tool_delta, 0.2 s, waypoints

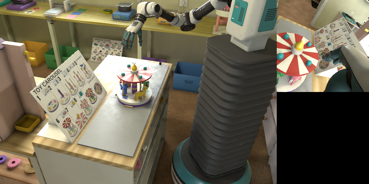R -21 591 1282, -4 98 -21, -59 -19 -78, 96, tips 15 -13 123, 21 101 126, 4 107 125, -12 107 121, -28 105 102. Base. Camera 1652, 0 58 81, 100 0 0

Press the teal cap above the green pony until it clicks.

done
